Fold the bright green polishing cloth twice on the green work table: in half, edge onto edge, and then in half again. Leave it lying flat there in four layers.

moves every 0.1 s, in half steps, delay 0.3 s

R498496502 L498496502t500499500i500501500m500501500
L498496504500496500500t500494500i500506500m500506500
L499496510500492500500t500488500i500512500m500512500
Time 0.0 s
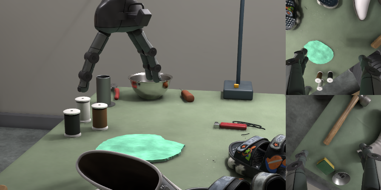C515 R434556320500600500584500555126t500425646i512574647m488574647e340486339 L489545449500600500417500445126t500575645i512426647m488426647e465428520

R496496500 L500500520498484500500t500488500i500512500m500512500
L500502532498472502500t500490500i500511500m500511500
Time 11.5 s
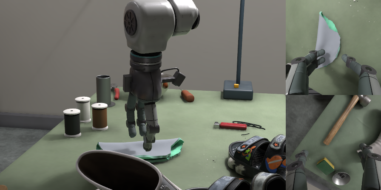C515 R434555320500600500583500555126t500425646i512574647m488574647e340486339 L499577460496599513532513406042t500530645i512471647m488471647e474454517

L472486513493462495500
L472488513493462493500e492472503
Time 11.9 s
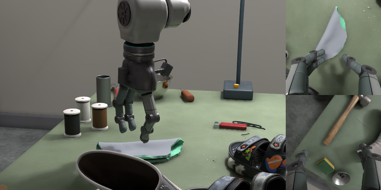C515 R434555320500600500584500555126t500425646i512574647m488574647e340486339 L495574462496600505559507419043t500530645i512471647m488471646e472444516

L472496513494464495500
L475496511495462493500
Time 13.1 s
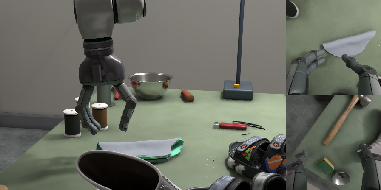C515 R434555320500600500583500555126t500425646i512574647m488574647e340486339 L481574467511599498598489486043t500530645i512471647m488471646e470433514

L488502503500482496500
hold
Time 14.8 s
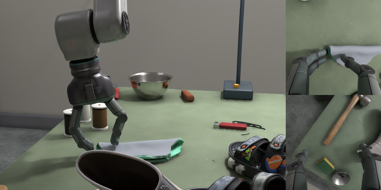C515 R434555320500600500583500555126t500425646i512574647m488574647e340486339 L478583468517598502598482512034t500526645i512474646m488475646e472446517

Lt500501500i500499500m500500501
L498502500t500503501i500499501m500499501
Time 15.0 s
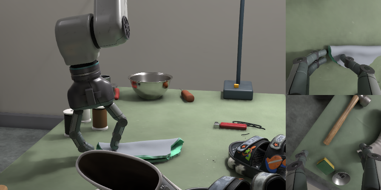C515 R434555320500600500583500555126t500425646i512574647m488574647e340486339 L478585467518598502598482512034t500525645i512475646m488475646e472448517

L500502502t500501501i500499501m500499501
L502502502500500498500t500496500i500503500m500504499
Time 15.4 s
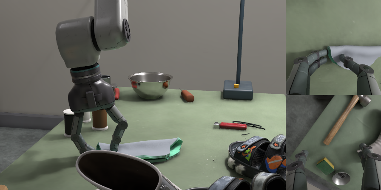C515 R434555320500600500584500555126t500425646i512574647m488574647e340486339 L478586467518598502598482512030t500523644i512476646m488476646e472449518

L504500502t500492498i500507499
L502500502500500496500t500494498m500505499
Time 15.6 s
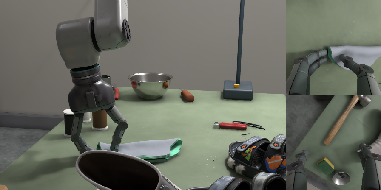C515 R434555320500600500584500555126t500425646i512574647m488574647e340486339 L478586467518598502598482512030t500523645i512476647m488476647e472450518

L502500500500500496500t500495499i500504499
L502500500500500496500t500495499m500504499
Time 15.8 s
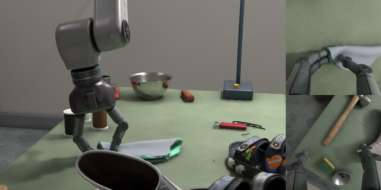C515 R434555320500600500584500555126t500425646i512574647m488574647e340486339 L479586467519598502597481512023t500520644i512480646m488480646e473450518

L502498500500500496500m500503500
L502498502500500496500i500503500
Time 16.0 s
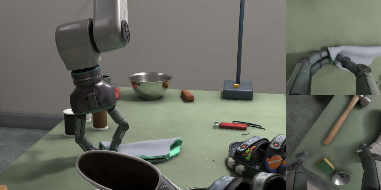C515 R434556320500600500583500555126t500425646i512574647m488574647e340486339 L480587468521598503597479512015t500516643i512484645m488484645e473450518

L504500502500500496500t500496500m500503500
L504500500500500496500i500504500
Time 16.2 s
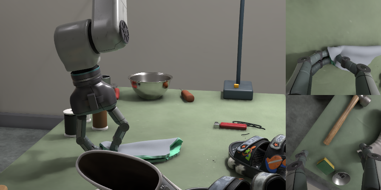C515 R434555320500600500583500555126t500425646i512574647m488574647e340486339 L481587468522597503597477511012t500514643i512485645m488485644e473451518

L504500500500500496500t500497500i500504499m500504499
Lt500496499i500505499
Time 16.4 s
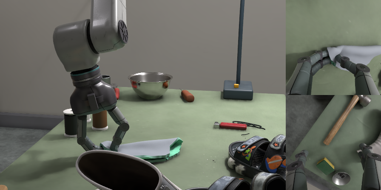C515 R434555320500600500584500555126t500425646i512574647m488574647e340486339 L481587468524597503596476511010t500513642i512485645m488486645e473451518

Lm500505499
L500500502
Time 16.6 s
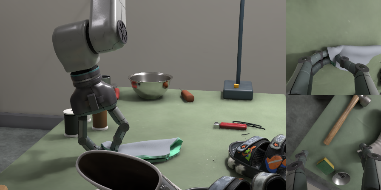C515 R434555320500600500584500555126t500425646i512574647m488574647e340486339 L481587468525597503596475511009t500511643i512485645m488486645e473451518

Li500505499
hold
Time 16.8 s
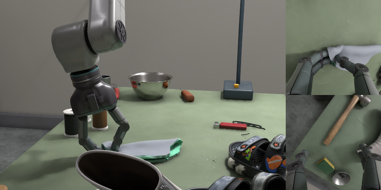C515 R434555320500600500584500555126t500425646i512574647m488574647e340486339 L482587468526597503596474511008t500511643i512486645m488486645e473452518

Lt500496499
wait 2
L500496502i500505499m500505499
L500492502
L502488502500500502500
L504480502499500506500t500494498i500506498m500505498
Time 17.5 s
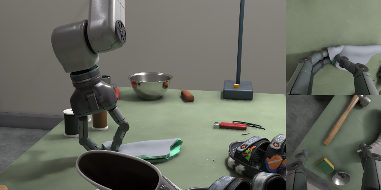C515 R434555320500600500583500555126t500425646i512574647m488574647e340486339 L482587468526597503596474511008t500511643i512486645m488487645e473451518

L510462503499500512500
L516446504498500518500
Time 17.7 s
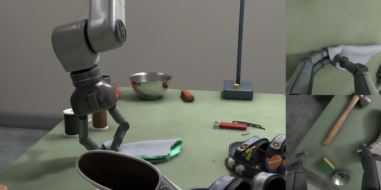C515 R434556320500600500583500555126t500425646i512574647m488574647e340486339 L482586468526597503596474511008t500512643i512486646m488487646e473451518

L526440505497500526500
L538442506497500530500e486448498
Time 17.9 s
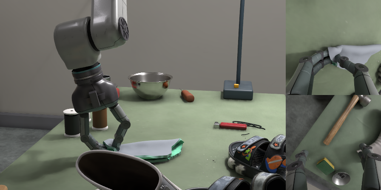C515 R434556320500600500583500555126t500425646i512574647m488574647e340486339 L482585468525597503596475511008t500512644i512486646m488487646e472449518

L553452508497500530500i500506498m500505498e487478511
L561466509495500528500
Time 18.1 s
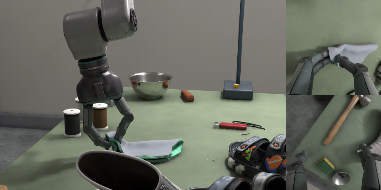C515 R434555320500600500583500555126t500425646i512574647m488574647e340486339 L484580468518598503598482512007t500511643i512487646m488487646e472442517

L565482511496500522500
L567494512496500514500
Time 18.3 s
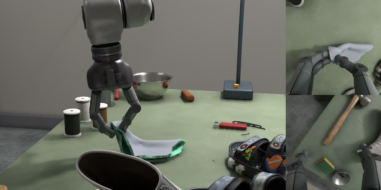C515 R434555320500600500584500555126t500425646i512574647m488574647e340486339 L487574469508600502599492512007t500511643i512487646m488488646e470436516

L561506511497500510500
L559516511497502508500
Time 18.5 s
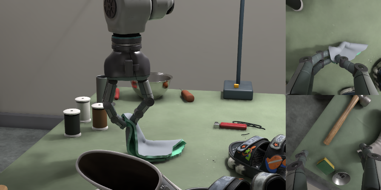C515 R434555320500600500584500555126t500425646i512574647m488574647e340486339 L493571470498600501599501512007t500511643i512487646m488488645e469435518

L547524509499502506500
L536526506500500504500
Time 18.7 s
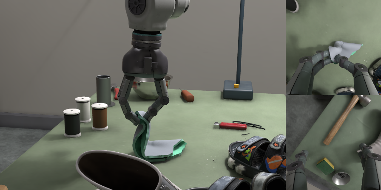C515 R434555320500600500583500555126t500425646i512574647m488574647e340486339 L501570471493600500599507512006t500511643i512487646m488488645e469438519

L520520504
L510510503500500500500
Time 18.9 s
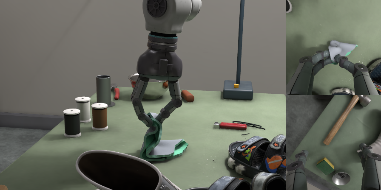C515 R434555320500600500584500555126t500425646i512574647m488574647e340486339 L505572472490599499599510512006t500511643i512487646m488488645e470443520

L502502502500500500500i500506498
hold
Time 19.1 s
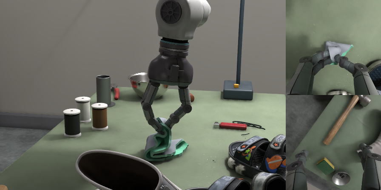C515 R434555320500600500583500555126t500425646i512574647m488574647e340486339 L510575473488599499599512511006t500511643i512487646m488488645e471449519

hold
hold
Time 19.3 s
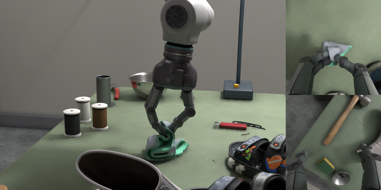C515 R434555320500600500583500555126t500425646i512574647m488574647e340486339 L512577473487599498598513512006t500511643i512487646m488488645e472451519

L501500506
L503504512
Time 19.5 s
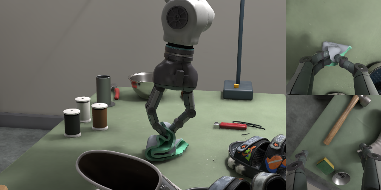C515 R434555320500600500584500555126t500425646i512574647m488574647e340486339 L513577473487599498598513512006t500511643i512487646m488488645e472451519

L502504514
L501504512m500504499
L503502508t500500499i500502499m500500499
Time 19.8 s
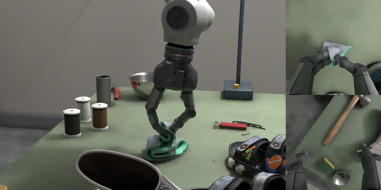C515 R434555320500600500584500555126t500425646i512574647m488574647e340486339 L513577473487599498598513512006t500511643i512487646m488488645e472451519

L504498504t500509501i500494500m500492501
L506496501t500515502i500489501m500487501
